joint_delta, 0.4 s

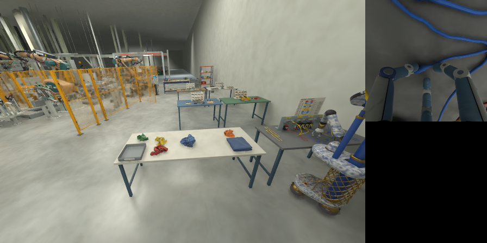R joints -12 32 -47 120 36 43 -149, 409 -178 19, 0 0 -100, -1 100 0, 33, tips 0 -27 146, 20 13 146, -19 13 146. Torso joints 507. Base. Camera -1012 2052 1149, 90 -7 -43, -10 -99 -4

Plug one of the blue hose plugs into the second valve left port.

R498498498499497502502502t500501501i503500500m498500501 B500500500
